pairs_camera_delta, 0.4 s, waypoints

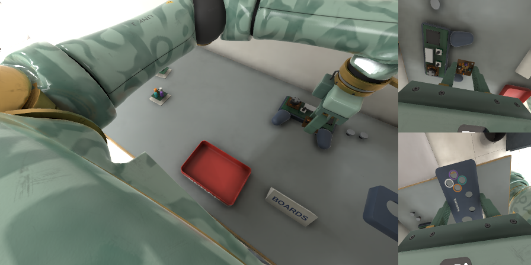R 344 151 251, -1 53 85, -61 67 -42, 65. L 273 -25 402, 0 51 86, -59 70 -41, 36. Base. Head 42 58. Camera 399, 0 -53 -85

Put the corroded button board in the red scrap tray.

R: position x=+0 y=+0 z=+0 rotation rx=+0.0 ry=+0.1 rz=+0.0 grip=-10 | L: position x=-141 y=+73 z=-37 rotation rx=+0.2 ry=-2.1 rz=+0.9 grip=-4 | base forward=+0 left=+0 turn_left=+0.0 | head pan=-0.1 tilt=+0.0
